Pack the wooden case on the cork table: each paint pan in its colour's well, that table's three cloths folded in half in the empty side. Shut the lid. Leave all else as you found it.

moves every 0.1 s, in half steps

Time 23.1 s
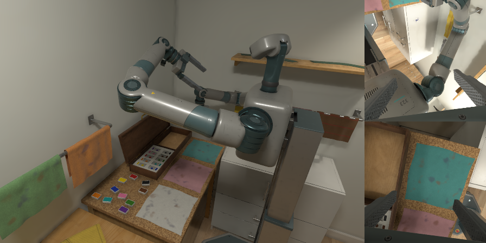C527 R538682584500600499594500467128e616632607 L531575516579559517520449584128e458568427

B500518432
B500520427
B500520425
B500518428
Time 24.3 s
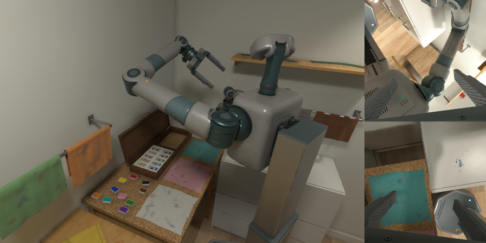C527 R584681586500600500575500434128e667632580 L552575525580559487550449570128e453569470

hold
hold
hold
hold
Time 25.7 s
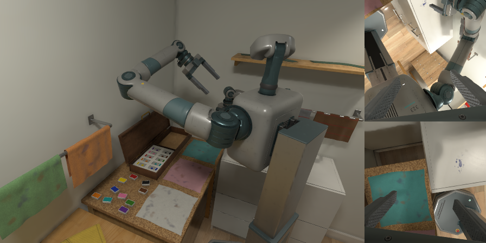C527 R584681586500600500575500434128e666632580 L543586521574566489551454573113e447571462

L414604453500488529494e457518423
L412606451498488529500e461514422
L412606451498490529495
L412606451498490529500
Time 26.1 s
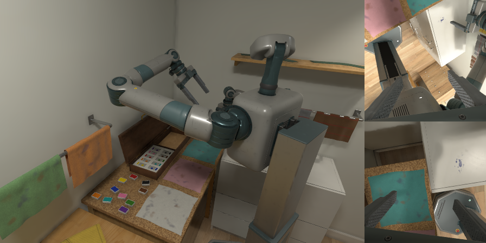C527 R584681586500600500575500434128e667632580 L530603514564576494552462576102e441574450

L412604451498490529494
L412604451498488529500
L412604451498488529495
L412604451498488529500
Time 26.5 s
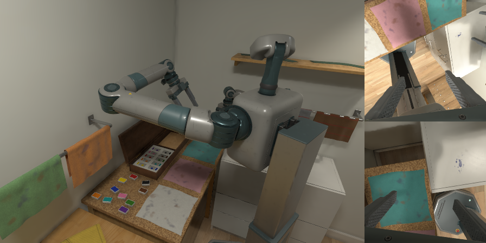C527 R584681586500600500575500434128e667632580 L516620507552585497553471580091e436578438

L412604451498488529494e481522432
L410604452498488529500e484524434
L410604452498488529495e486522435
L412604451500488529500
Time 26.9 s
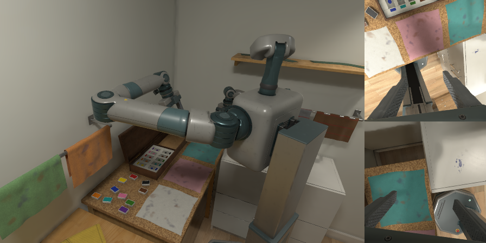C527 R584681586500600500575500434128e667632580 L502636500539592499551480584080e433582427

L412602451500488529494
L412602451500488529500
L410602452498488529495
L410602452498488529500
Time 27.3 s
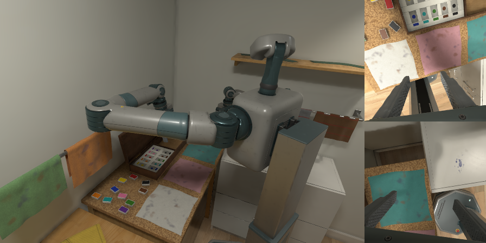C527 R583681586500600500575500434128e667632580 L487653492525597501548487587069e432587417

L412602451498488529494
L412602451498488529500
L414602453498490527495
L419606456499490523500e501536457
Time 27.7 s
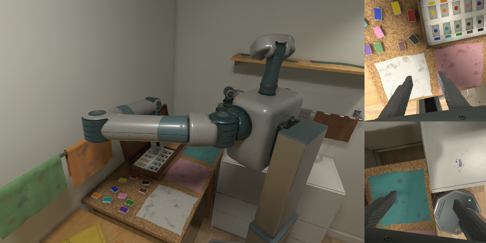C527 R583681586500600500575500434128e667632580 L472672484508600500543496590058e431595406

L426610459500492520495
L437616462
L446620467500496510495
L454624469
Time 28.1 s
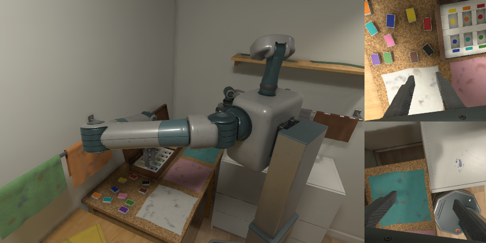C527 R583681586500600500575500434128e666632580 L461690479501600500540499592048e432602401

L457622472501500504497
L464612475500500502500e507542492
L469594480
L478570484
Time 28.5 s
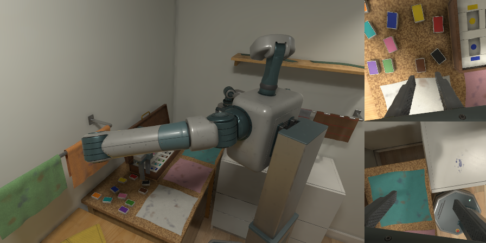C527 R583681586500600500575500434128e667632580 L456706476500600500540500592045e433607400

L485548489
L492526493
L497512497
hold
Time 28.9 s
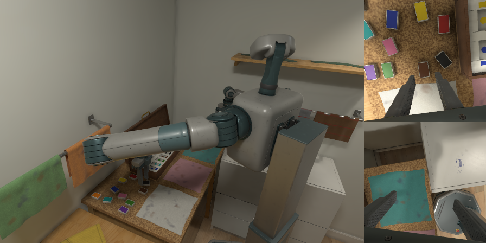C527 R583681586500600500575500434128e667632580 L454713474500600500540500592045e433610399

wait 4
L502498500
L502498502
hold
hold
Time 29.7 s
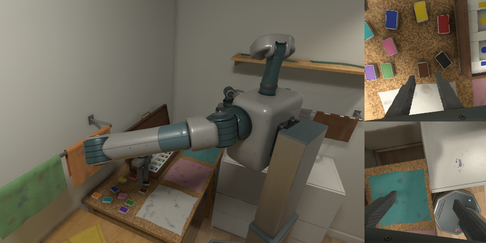C527 R583681586500600500575500434128e667632580 L454713475500600500540500592045e433610400

hold
L502498498
hold
L502500498
L501506496
L501518496500502500497
L498538492
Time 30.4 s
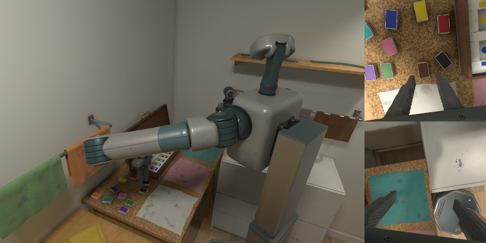C527 R583681586500600500575500434128e667632580 L454714474500600500540500592044e433611400

L498558490
L498572492
L499574494
L502564498
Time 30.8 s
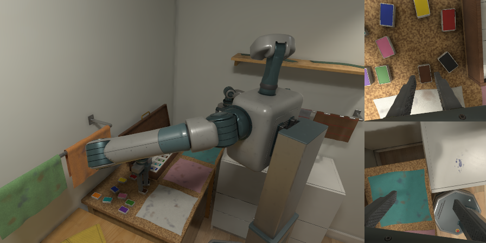C527 R583681586500600500575500434128e667632580 L454724473500600500540500591042e434616401

L502546498
L502526498
hold
hold
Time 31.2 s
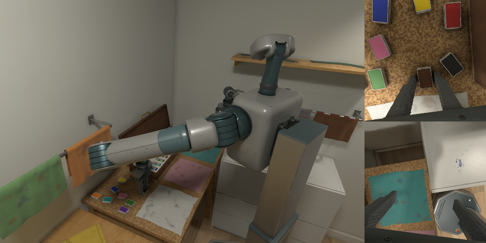C527 R583681586500600500575500434128e667632580 L454730473500600500541500591042e435619402

L500498500500502500497
L500498500
L500498500500500500497
hold
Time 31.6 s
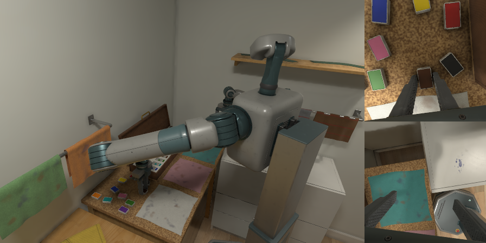C527 R583681586500600500575500434128e667632580 L454730473500600500541500591036e435619402

L502498498500500500497
L502498498
L502498498500500500497
hold
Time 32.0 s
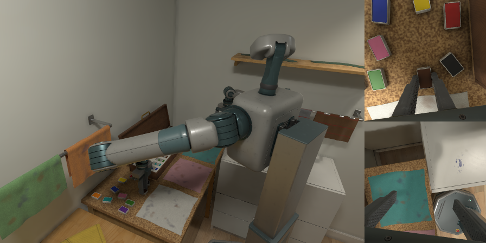C527 R583681586500600500575500434128e667632580 L454730473500600500541500591030e435619402

L500498500500500500497
hold
L502498500500500500497
L502498498500500500497
L502498498500500500497e498494509
L502498498500500500497
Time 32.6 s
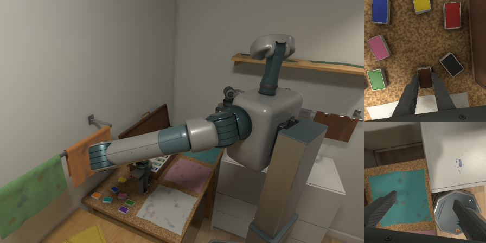C527 R583681586500600500575500434128e667632580 L454730473500600500541500591029e435619403

L502498500500500500497
L502500498500500500497
L502500498500500500497
L502494498500500500497
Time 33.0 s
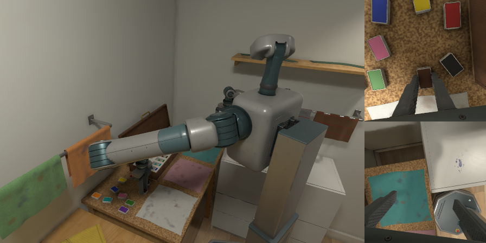C527 R583681586500600500575500434128e666632580 L454730473500600500541500591029e435618403

L502486498
L502470500500500500497
L500450500500500500497
L502428500500500500497
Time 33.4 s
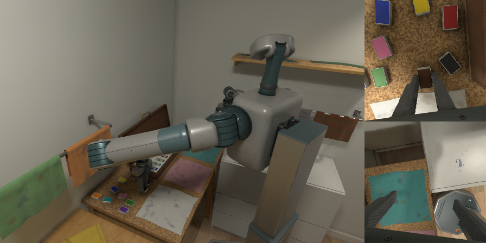C527 R583681586500600500575500434128e667632580 L454725474500600500541500591029e435617402

L500406498500500500497
L506400511500500500497
L512406536500500500497e490460521
L520430563500500500497e492474559
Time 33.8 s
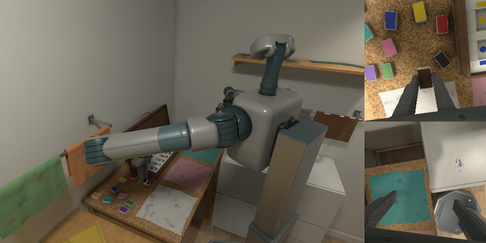C527 R583681585500600500575500434128e667632580 L455711476500600500541500591029e433610400

L528458590500500500497e495490591
L531480608500498500497e502506612
L535492615500498500497e506510622
L535496617500498500497
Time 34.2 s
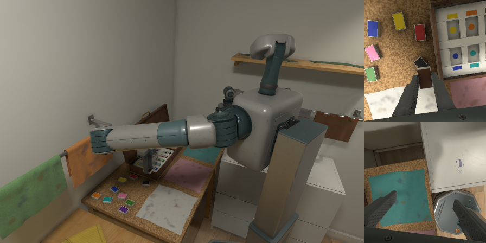C527 R583681586500600500575500434128e666632580 L460707495500600500540500592029e433610420

L537496615500500500497
L537498615500500500497
L537498617502500500497
L535498617
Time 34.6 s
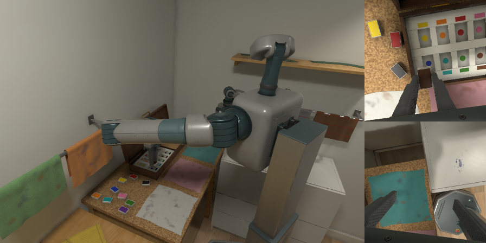C527 R583681586500600500575500434128e667632580 L465707512501600499540500592029e436612434

L535498617
L535498617e546510617
L535498617e549506614
L535498615500498502500
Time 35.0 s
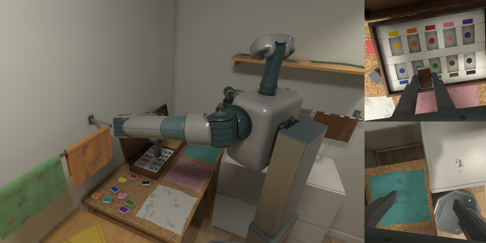C527 R584681586500600500575500434128e667632580 L470707531501600499540500592029e442614452

L534502611
L531516596
L523536569502500500497
L513546540
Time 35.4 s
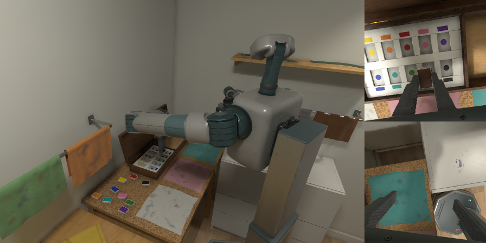C527 R584681586500600500575500434128e667632580 L475710545500600499539501592029e451616467

L504542520
L501528506
hold
L500504498
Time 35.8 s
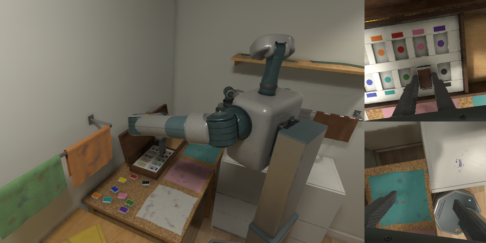C527 R583681586500600500575500434128e667632580 L475715547501600500540500592029e454620469

hold
hold
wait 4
L499498494
hold
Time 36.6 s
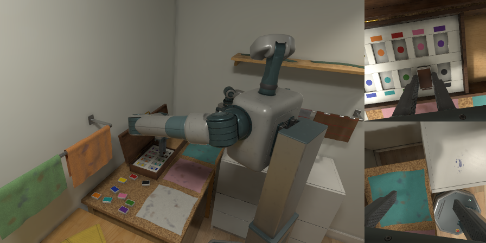C527 R584681586500600500575500434128e667632580 L475715547500600500540500592029e454620469

hold
hold
hold
L504502499
L504508499500498502500
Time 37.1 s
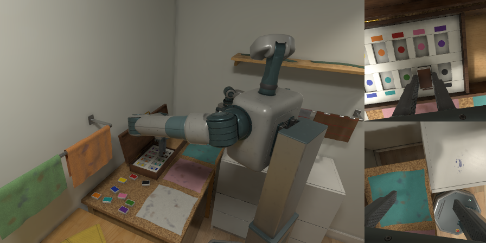C527 R584681586500600500575500434128e667632580 L475716547501600500539500592029e454620469

L504512499
L502514498
L502512498
L501512496
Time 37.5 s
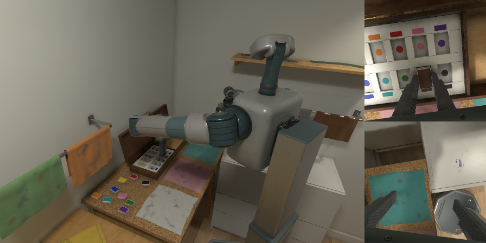C527 R584681586500600500575500434128e667632580 L475718547500600500539500592029e455622469

hold
L499506496
L500502498
hold
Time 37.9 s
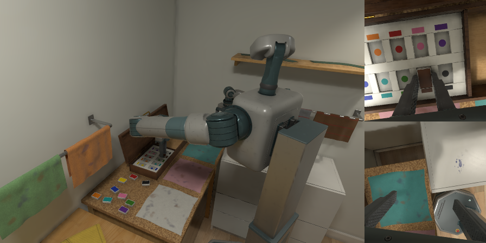C527 R584681586500600500575500434128e667632580 L475719547500600500539500592029e455623469

hold
L500498498500500500510
L500498498500500500508
hold
hold
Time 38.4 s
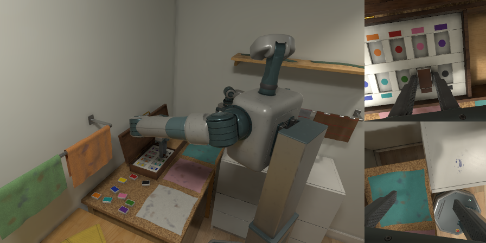C527 R584681586500600500575500434128e667632580 L475719547500600500539501592037e455623470

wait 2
L501488496
L501476496e496484501
L499454494e489472498
L495440487e481462490
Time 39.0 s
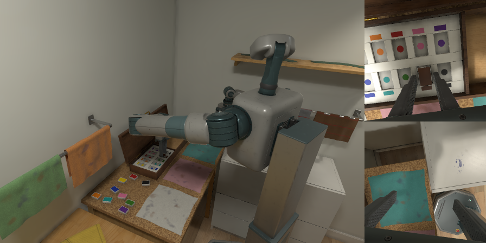C527 R584681586500600500575500434128e667632580 L475715547500600500539500592037e454621469

L485442458e466464464
L474452426e449466433
L463472395
L457486378
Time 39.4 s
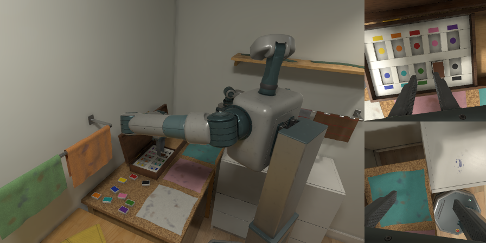C527 R584681586500600500575500434128e667632580 L470708534499600500539500592037e445614456

L454494373
L456498370
L456498370e456488383
L456498370e462486381
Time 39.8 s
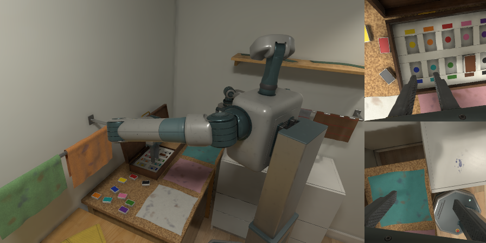C527 R584681586500600500575500434128e667632580 L464708516499600500539500592037e439614442

L454498371e466480380
L454500371
L454500371
L454498371
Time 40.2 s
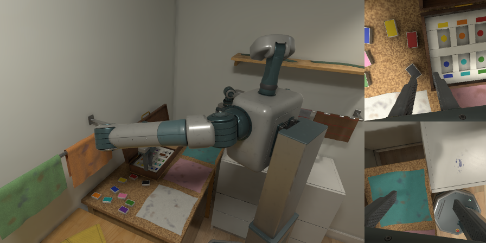C527 R583681586500600500575500434128e667632580 L456708496499600500539500592037e434611422

L456498370
L456498370500502500500
L456500370e503478372
L454500373e508476377
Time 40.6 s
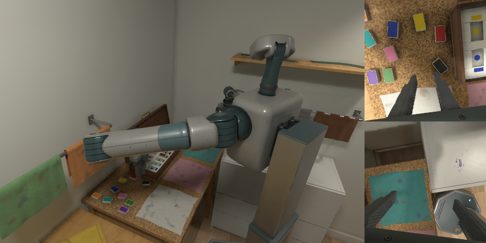C527 R583681586500600500575500434128e667632580 L449708476500600500540500592037e433609401

L454498373e515476378
L455500375e520478383
L461514384
L466534401
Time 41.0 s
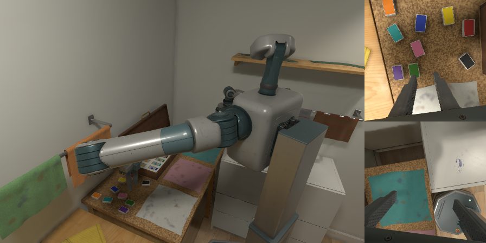C527 R583681586500600500575500434128e667632580 L442709457500600501540500592037e436605382

L479558433
L488576464
L495580485
L499574496
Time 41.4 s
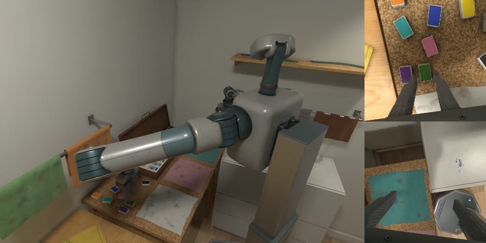C527 R583681586500600500575500434128e666632580 L440721451500600500540500592037e437608378

L502562498
L502550500
L502536498
L502524498e497508515
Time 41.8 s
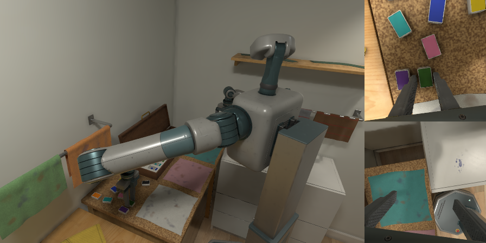C527 R583681586500600500575500434128e666632580 L440729450500600500540500592037e437612381

L502512500
hold
hold
L502498500500500500497
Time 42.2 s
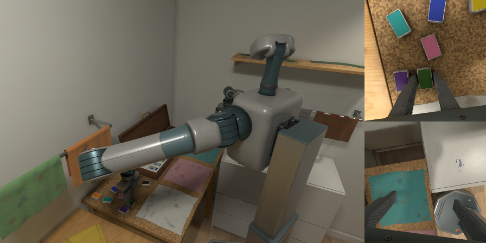C527 R583681586500600500575500434128e666632580 L440730451500600500540500592036e437612382

L502498498
L502498498500500500497
L502498498500500500497
L502498500500500500497
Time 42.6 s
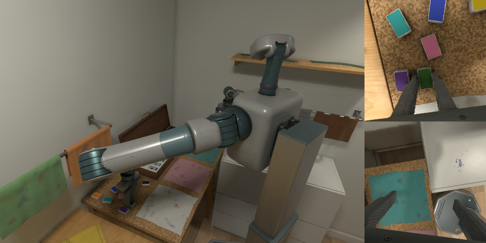C527 R583681586500600500575500434128e666632580 L440730450500600500540500592030e437612382

L502498500500500500497
L502498500500500500497
hold
L502498498500500500497
L502498498500500500497
L502498498500500500497
L500498500500500500497
L500498500500500500497
L500498500500500502497
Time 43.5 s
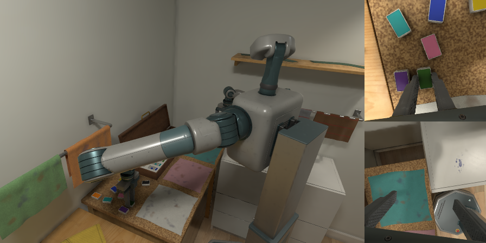C527 R583681586500600500575500434128e666632580 L440730451500600500540500592029e437612382

L502498500500500502497
L502498498500500500497
L502494498500500500497
L502486498500500500497
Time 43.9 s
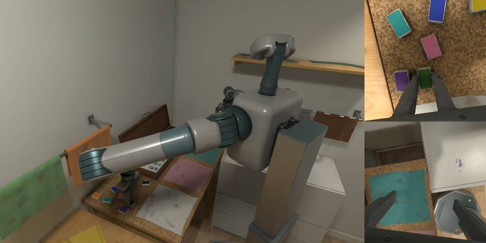C527 R583681586500600500575500434128e666632580 L440730450500600500540500592029e437612382

L502468500500500500497
L502446500500500500497
L502422500500500500497
L502398502500500500497
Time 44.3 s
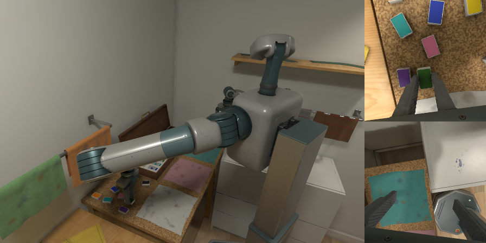C527 R583681586500600500575500434128e666632580 L440723451500600500540500592029e437609379

L510394516500500500497
L520410547500500500497e490472519
L531438579500500500497e479486566
L539466606500500500497
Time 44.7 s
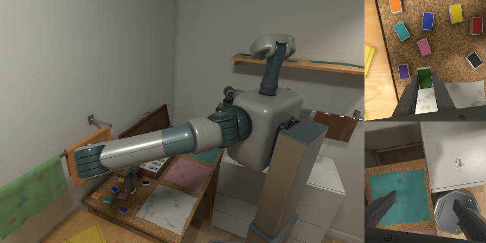C527 R583681585500600500575500434128e666632580 L442709456499600500540500592029e436605379

L544484619500500500497
L547492625500500500497
L549496624
L549498624502500500497
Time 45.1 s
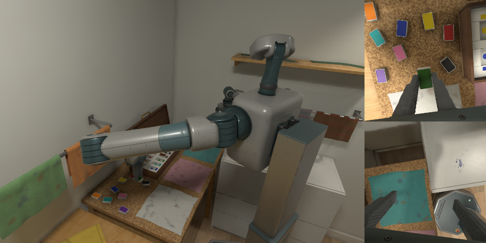C527 R583681586500600500575500434128e666632580 L448707475499600500540500592029e433607398

L549498624502500500497e500520631
L547498625502500500497e504512634
L546496627e511510637
L546498627500500500497
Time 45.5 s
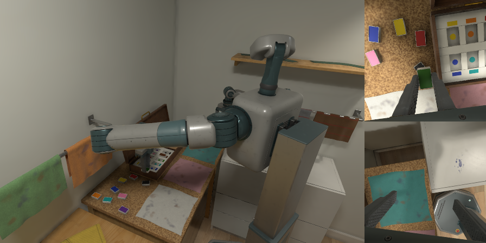C527 R583681586500600500575500434128e666632580 L457707498500600500540500592029e434610424

L547498625500500500497
L547498625500500500497
L549496622502500502497
L546498621
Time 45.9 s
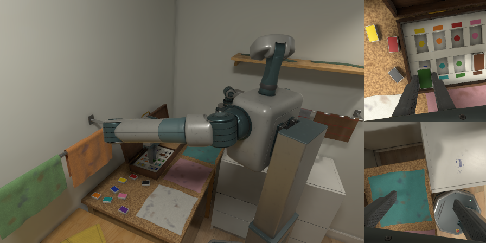C527 R583681586500600500575500434128e667632580 L463707516500600499539501592029e438612439

L543502614e544512611
L538510602
L529522578
L521536549
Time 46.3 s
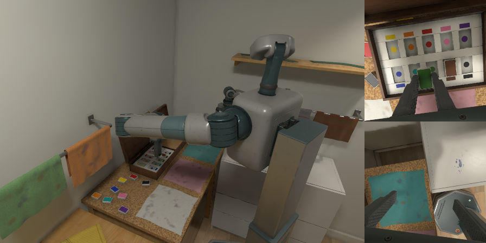C527 R584681586500600500575500434128e667632580 L469708533499600500539500592029e444614456

L511540524
L504536507
L500524502
hold
